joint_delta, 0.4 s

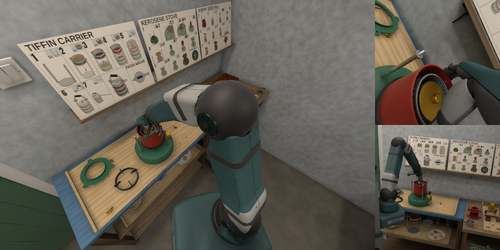R joints -33 17 116 8 -24, 513 296 205, 21 -15 -97, 62 78 1, 96, tips 16 -21 117, 23 115 117, 4 112 123. Torso joints 624. Base. Camera 17 161 773, 65 -10 -75, -15 -99 0

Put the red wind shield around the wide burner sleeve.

R505502501495511500t496504501i498481506m501484502 B500500500
